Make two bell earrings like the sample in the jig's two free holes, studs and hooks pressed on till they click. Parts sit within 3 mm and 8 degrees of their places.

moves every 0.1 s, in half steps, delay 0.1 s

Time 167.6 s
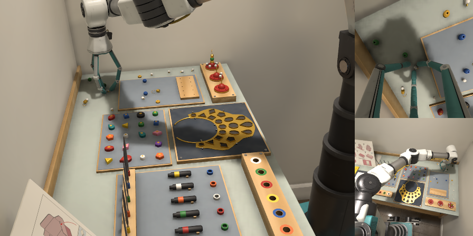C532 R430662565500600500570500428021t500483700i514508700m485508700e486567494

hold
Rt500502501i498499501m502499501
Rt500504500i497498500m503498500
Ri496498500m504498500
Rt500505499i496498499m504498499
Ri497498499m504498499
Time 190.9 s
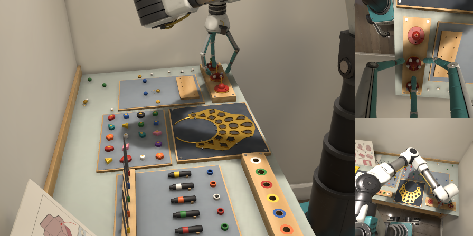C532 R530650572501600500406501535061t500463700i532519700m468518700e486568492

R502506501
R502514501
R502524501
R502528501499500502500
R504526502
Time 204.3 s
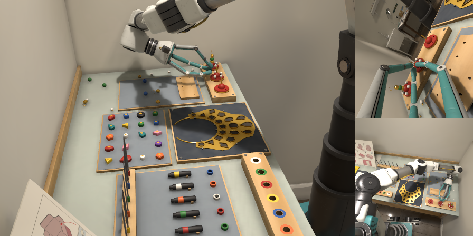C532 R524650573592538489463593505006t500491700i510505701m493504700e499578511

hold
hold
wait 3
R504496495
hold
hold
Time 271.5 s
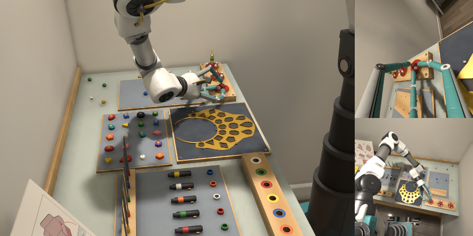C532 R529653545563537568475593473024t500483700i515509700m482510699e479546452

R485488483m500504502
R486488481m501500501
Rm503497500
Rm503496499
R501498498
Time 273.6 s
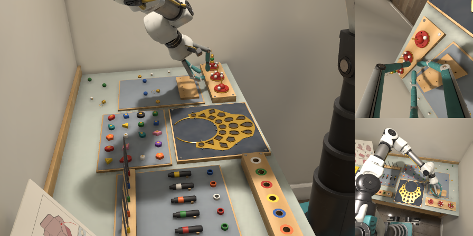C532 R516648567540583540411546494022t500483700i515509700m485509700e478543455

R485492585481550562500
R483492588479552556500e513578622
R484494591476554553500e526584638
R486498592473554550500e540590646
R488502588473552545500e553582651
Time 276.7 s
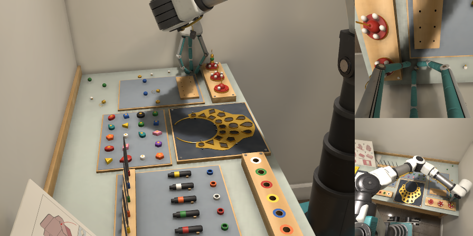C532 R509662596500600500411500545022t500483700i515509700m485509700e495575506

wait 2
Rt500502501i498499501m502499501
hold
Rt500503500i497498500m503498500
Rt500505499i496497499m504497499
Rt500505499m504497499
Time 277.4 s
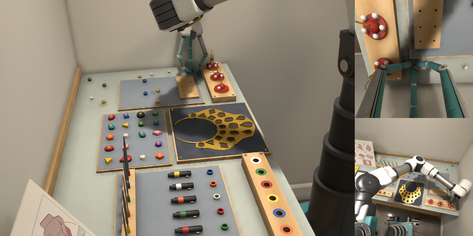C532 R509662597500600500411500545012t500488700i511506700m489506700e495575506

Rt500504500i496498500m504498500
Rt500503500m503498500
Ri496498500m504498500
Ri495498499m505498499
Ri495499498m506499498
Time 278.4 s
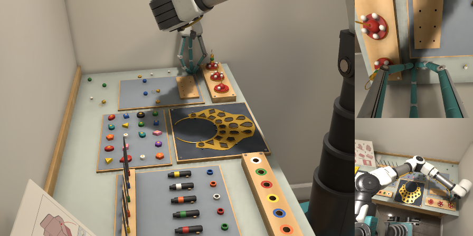C532 R509662597500600500411500545007t500492700i509505700m491505700e495575506

R502468496500498496500
R502454484496496488500
R505452461493496475500e477484471
R506460442489494463500
R508470432486492455500
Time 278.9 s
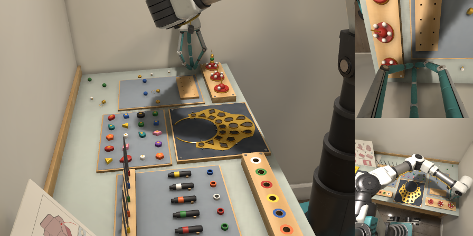C532 R510655592511599497411511543007t500492700i509505700m492506700e492572503

R509476430484490450500
R508482432483490448500
R508488434481492445500
R508490434481492445500
R509490437481492447500
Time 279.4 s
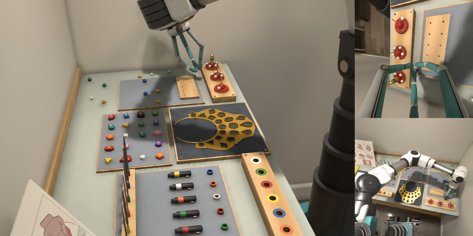C532 R514651576550586487421551533007t500492700i509505700m492506700e488570496

R509492437481492447500
R511494435481492447500
R512498434478492448500e509512504
R517498431478494448500e511512511
R521500428479496450500e510510513
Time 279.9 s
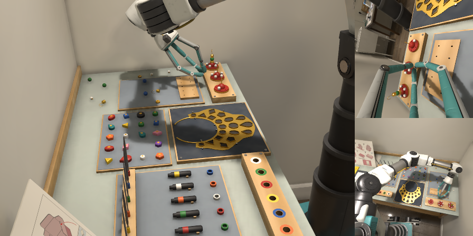C532 R518649562578559480444580519007t500492700i509505700m492506700e489572495

R525502433481496456500
R529504439483496463500
R534510449488498471500
R539514464492500482500
R534514479495500491500
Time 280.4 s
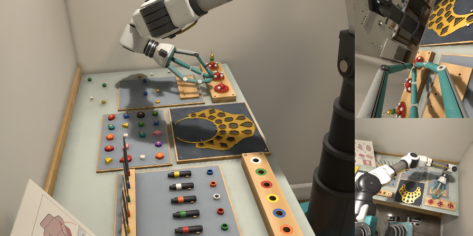C532 R523649552589539477463592511007t500492700i509505700m492506700e490576494

R523508490497500497500
hold
hold
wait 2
R504498500
R506502500
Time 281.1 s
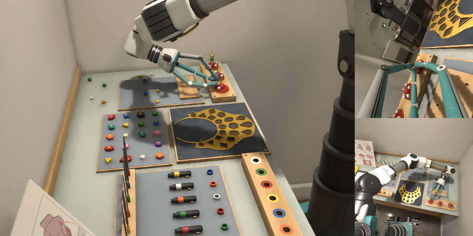C532 R526650551590537476464593509007t500492700i509505700m492506700e491577494

R506506500
R506508500
R505508498
R503508497
R503506497
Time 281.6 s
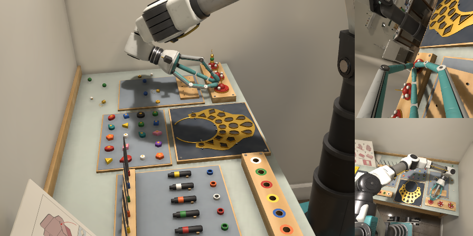C532 R527652551590537476464593509007t500492700i509505700m492506700e492578494

R505502498
R505500498
R504500500
R503500499
hold
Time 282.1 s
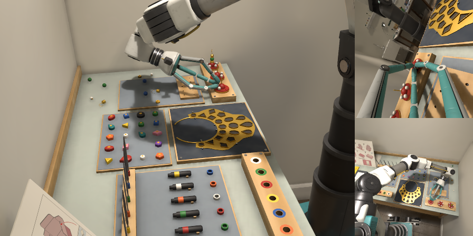C532 R527653551590537476464593509006t500492700i509504700m492505700e492578495

hold
Ri495500499m505500499
Ri498500500m502500500
R503496499t500499500i500501500m500501500
R501494498t500498500i501501500m499501500
R498490499t500497500i502502500m498502500
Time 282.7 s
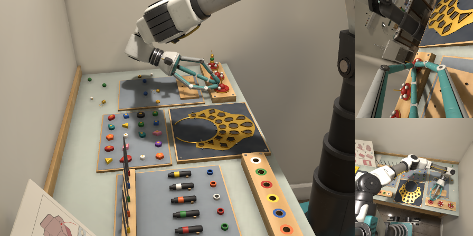C532 R527653551590537476464593509009t500490700i511504700m490506700e492578495

R493488501t500497500i502502500m498502500
R483486504t500494500i504503500m496503500
R478486506t500494499i504503499m496502499
R481490503t500496500i502502499
hold
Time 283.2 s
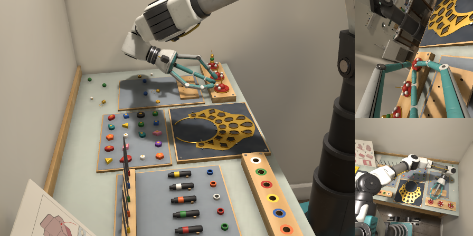C532 R523651552590537476464593509021t500483699i515508700m486509700e492577497

hold
hold
hold
R515500495
R525504493
R527506492
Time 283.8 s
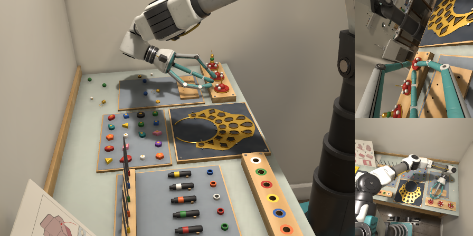C532 R524652552590537476464593509022t500483700i515508700m485509699e492577496

R523506492
R515504495
R510504496
hold
hold
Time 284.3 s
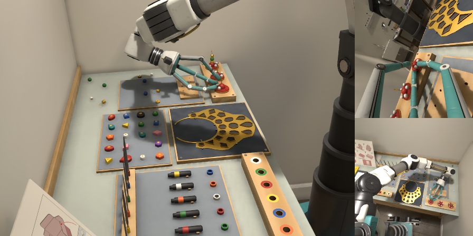C532 R527653551590537476464593509022t500483700i515508700m485509699e492578495

hold
hold
Ri498499501m502499501
hold
Ri497499501m502499501
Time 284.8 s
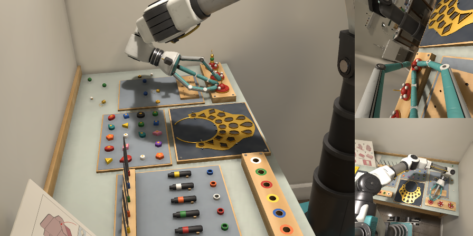C532 R527653551590537476464593509020t500483700i514508700m486508700e492578495

Ri496498500m503498500
Ri496498499m504498499
Ri496498499m504497499
Ri497498499m504498499
Ri495498499m504498500
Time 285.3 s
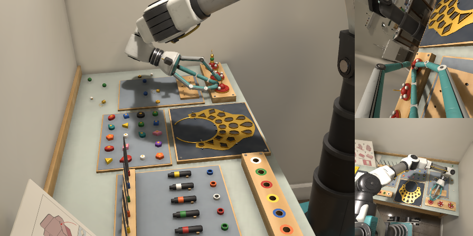C532 R527653551590537476464593509014t500483700i510505700m490505700e492578495

Ri494498498m504498499
Ri493499498m505498499
Rm507499498
Ri493501498m507500498
Rm507501498
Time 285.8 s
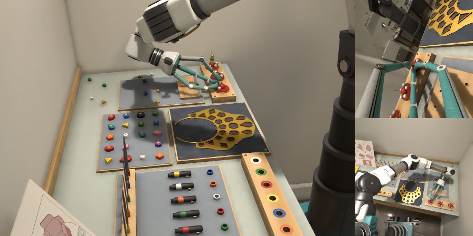C532 R527653551590537476464593509013t500483700i509505700m490505700e492578495

hold
R503494499
R503488499
R503484499
R501482498
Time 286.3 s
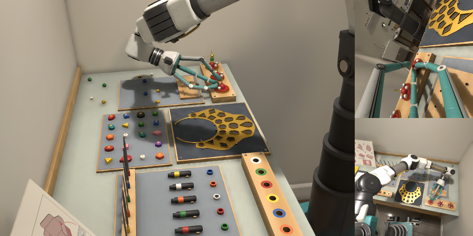C532 R527653551590537476464593509013t500483700i509506700m490506701e491577494

R501486498
hold
hold
R503496499
hold
hold
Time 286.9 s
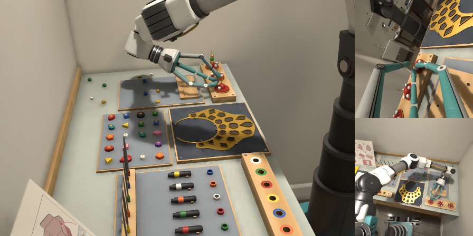C532 R527651551590537476464593509013t500483700i509506700m490506701e491577494

R504498500
R505502498
R507506499
R505508498
R505508498
R503508499
R505506498
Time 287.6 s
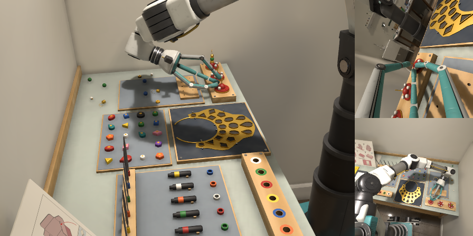C532 R527652551590537476464593509013t500483700i509506700m490506701e492578495

hold
R505502498
hold
hold
R503496499
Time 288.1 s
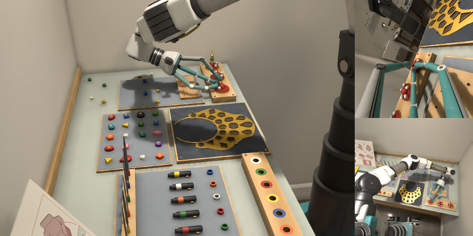C532 R527653551590537476464593509013t500483700i509504699m490504700e492578495

R503496497
hold
hold
hold
hold
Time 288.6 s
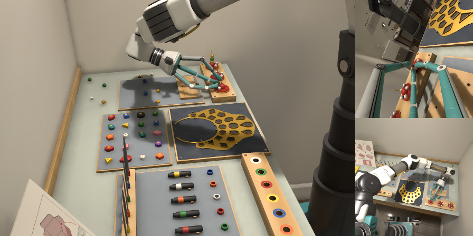C532 R527653551590537476464593509013t500483700i509504699m490505700e492578495

R504494500
R504488500
hold
R503490497
hold
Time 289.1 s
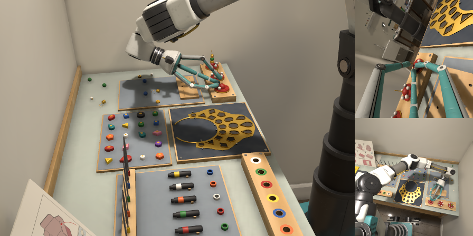C532 R528652551590537476464593509013t500483700i509505700m490506700e491577494

hold
hold
hold
R500498500
R497498501
R497502501
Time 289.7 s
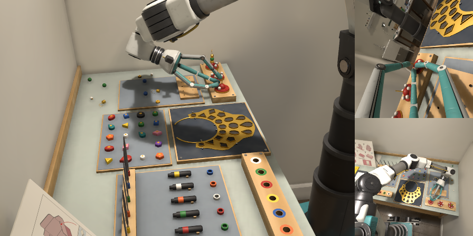C532 R528652551590537476464593509013t500483700i509505700m490506700e491577494

R500504500
R503506499
R505506498
hold
R505502498
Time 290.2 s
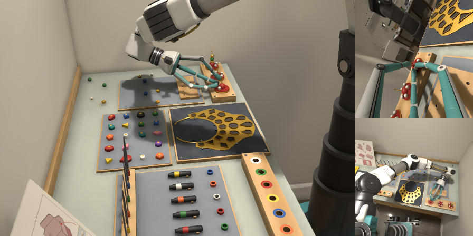C532 R527653551590537476464593509013t500483700i509505699m490505700e492578495

R503502497
R503504497
hold
R503496499
R503496497
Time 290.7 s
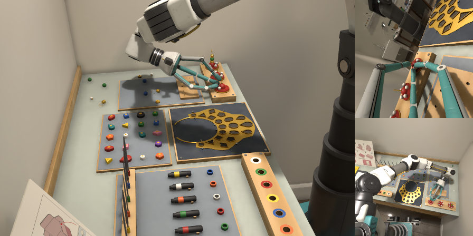C532 R527654551590537476464593510012t500483700i509503699m490504700e492578495

hold
hold
hold
hold
R504492500
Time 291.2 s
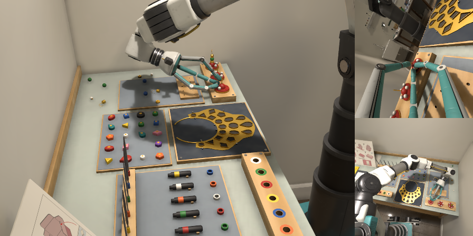C532 R527653551590537476464593509012t500483700i509504699m490504700e492578495

R504488500
R504488500
R503490497
hold
hold
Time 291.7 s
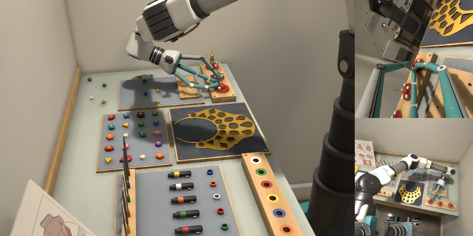C532 R528652551590537476464593509013t500483700i509505700m490506700e491577494

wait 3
R505496498
R505500498
R505504498
R503506497
R503506499
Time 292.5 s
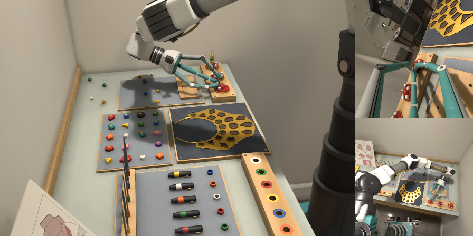C532 R528653551590537476464593509013t500483700i509505700m490506700e491577494

R505504498
hold
R505502498
hold
hold
